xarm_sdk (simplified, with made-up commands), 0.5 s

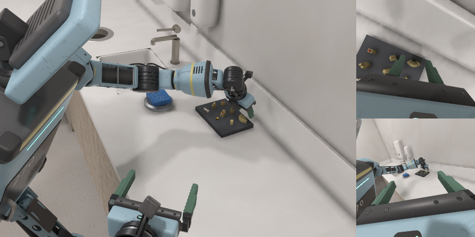R 488 -151 400, 3 100 -7, 100 -3 1, 110. L 624 606 66, 30 39 -87, 79 -61 -1, 54. Base. Camera 604 -612 917, -16 78 -61, 97 23 5
right.set_servo_cartesian([488.4, -151.0, 400.0, 174.8, -86.0, 93.7])
right.set_gripper_position(850)
left.set_servo_cartesian([624.4, 606.0, 65.6, -179.6, -29.5, 52.2])
left.set_gripper_position(416)
base.move(0.0, 0.0, 0.0)

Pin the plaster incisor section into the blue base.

right.set_servo_cartesian([488.4, -151.0, 400.2, 174.5, -86.0, 93.9])
left.set_servo_cartesian([622.7, 605.4, 44.3, -179.3, -29.6, 50.7])
base.move(-0.2, 0.1, 0.0)
